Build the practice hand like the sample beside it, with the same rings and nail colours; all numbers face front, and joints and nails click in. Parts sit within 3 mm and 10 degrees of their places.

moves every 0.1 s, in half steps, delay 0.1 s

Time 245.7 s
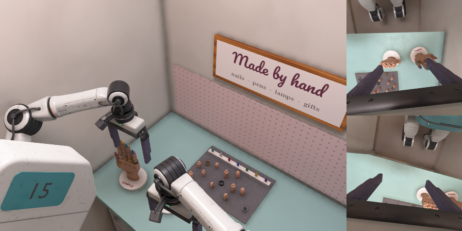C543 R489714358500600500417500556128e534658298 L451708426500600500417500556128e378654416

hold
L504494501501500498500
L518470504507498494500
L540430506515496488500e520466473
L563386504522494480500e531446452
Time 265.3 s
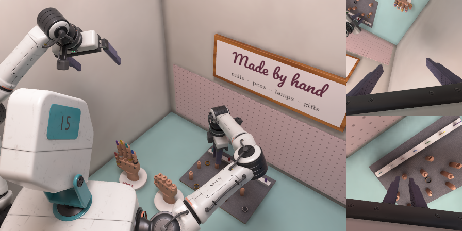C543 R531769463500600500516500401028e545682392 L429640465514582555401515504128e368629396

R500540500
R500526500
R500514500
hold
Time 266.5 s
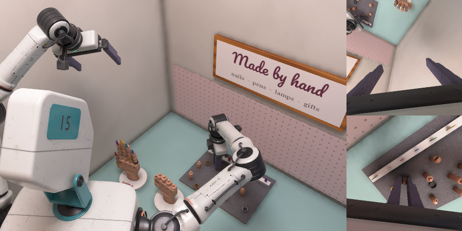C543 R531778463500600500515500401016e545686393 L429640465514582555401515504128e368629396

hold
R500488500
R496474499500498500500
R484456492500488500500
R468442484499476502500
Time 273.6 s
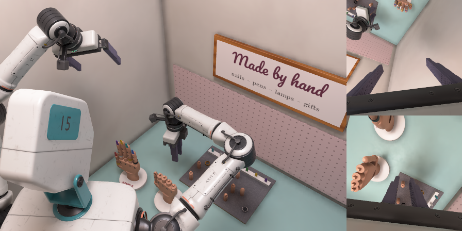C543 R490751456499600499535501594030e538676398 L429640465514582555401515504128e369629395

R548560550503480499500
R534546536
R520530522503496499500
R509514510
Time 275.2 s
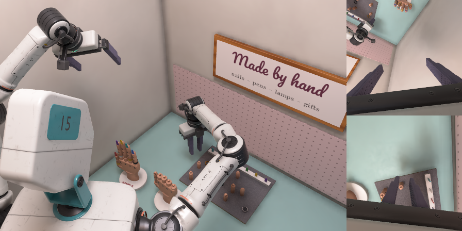C543 R509764474500600500592500540030e534684404 L429640465514582555401515504128e369629395

R517500517501570498500
R517500517500556500500
R515500516500538500500
R512500513500522500500
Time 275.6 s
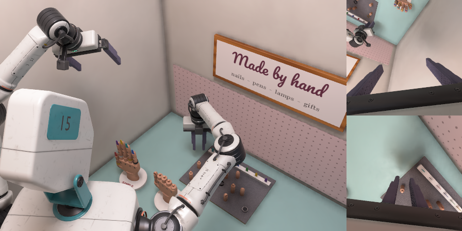C543 R513764478500600500600500491030e532684406 L429640465514582555401515504128e369629395

R508500507
hold
hold
R498500493500490500483
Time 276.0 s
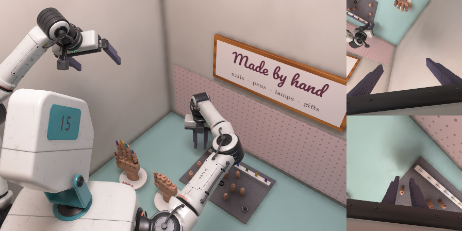C543 R514764479500600500599500485030e531685407 L429640465514582555401515504128e369629395

R499498485500476500500
R498496482500452500500
R496498482500430500500
R496498482500416500500
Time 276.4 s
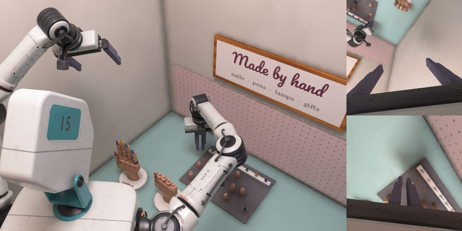C543 R513763476500600500599500513013e533685405 L429640465514582555401515504128e369629395

R498498482500410500500
R498500482500408500500e513498488
R497500484500408500500e510496489
R497498484499408502500
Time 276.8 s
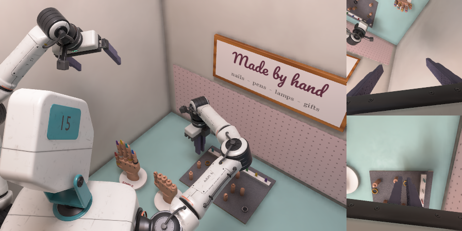C543 R513763472500600500568500573013e537685402 L429640465514582555401515504128e368629396

R497500484499408502500
R497502484500408500500
R497502484500408500500
R497504484500408500500
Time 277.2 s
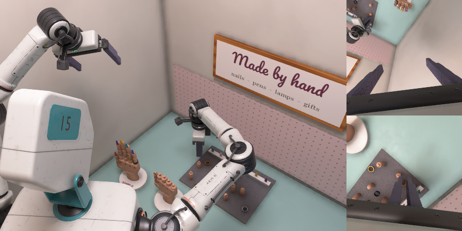C543 R512763469500600500504500600013e540686399 L429640465514582555401515504128e369629396

R499506485500408500500e507498494
R499508487498408499500
R498512489500412500500
R498526489500428500500
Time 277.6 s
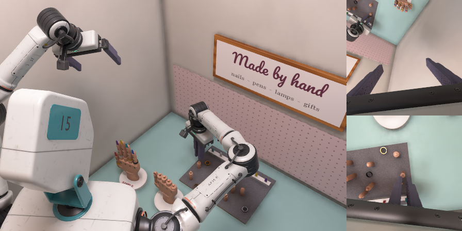C543 R512765465500600500438500578013e541686397 L429640465514582555401515504128e369629396

R498534493500450500500
R500532496500476500500
R501524498500494500487
R500514500
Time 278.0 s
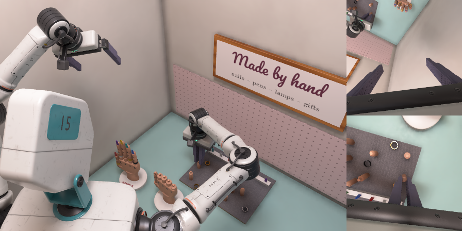C543 R511771464500600500416500555013e542690397 L429640465514582555401515504128e368629395

hold
hold
hold
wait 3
R500490500
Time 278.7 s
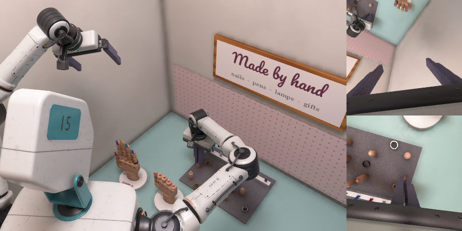C543 R511772464500600500417500555006e542690397 L429640465514582555401515504128e369629395

R499476497500502500500
R495454490500510500500
R491438479500524500500
R484434469500546500500
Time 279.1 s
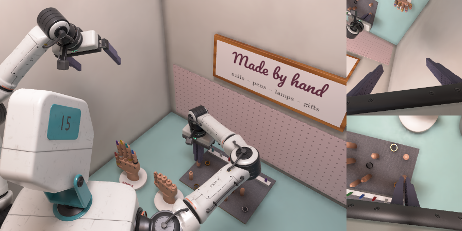C543 R511765463500600501420500560006e543688396 L429640465514582555401515504128e369629395

R477438458498566499500e510468478
R473444452497578501500e511468476
R473450452497582501500
R472454449497582501500
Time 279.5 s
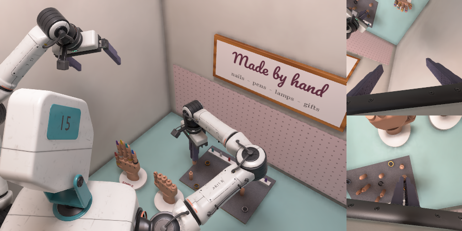C543 R505751453500600500460500592006e546681390 L429640465514582555401515504128e368629396

R471458447500584500500
R469460444500584500500
R468460443497582501500e506476479
R465460438497580501500e504472478
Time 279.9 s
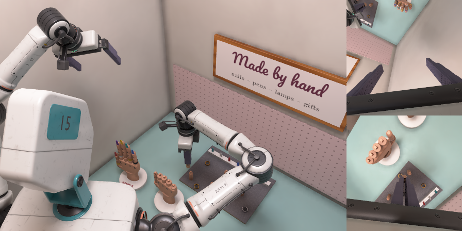C543 R499742441500600501523499597006e548678385 L429640465514582555401515504128e368629396

R464462436498572499500e504476478
R466468436500550500500e502482482
R468474441499528502500e504488484
R477482458497512501500e501490492
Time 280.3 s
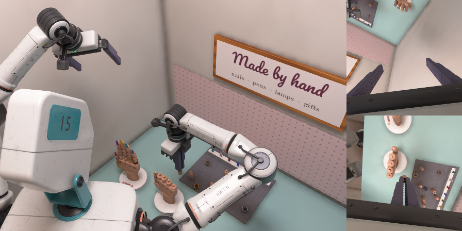C543 R491734427500600501564499577006e549672380 L429640465514582555401515504128e369630395

R486490474
R491496488
hold
hold
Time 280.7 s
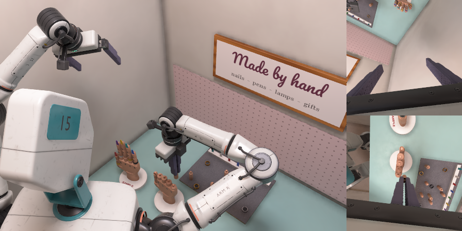C543 R488732422500600500566500575006e549671379 L429640465514582555401515504128e369629395

hold
R498498495
R494498487
R488502481
R485506477
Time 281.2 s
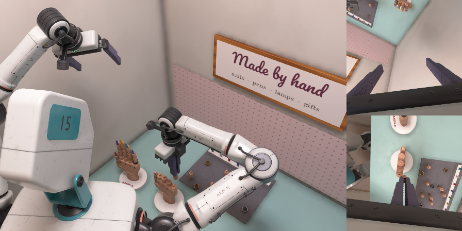C543 R487732421500600500566500575006e549671379 L429640465514582555401515504128e369629395

R489514483
R496520492
R499520497
R500516500
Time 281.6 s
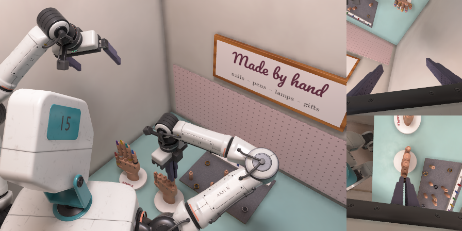C543 R485735417500600500566500575006e549671379 L429640465514582555401515504128e368629395

R500514500
R500514500
R500518500
R500522500
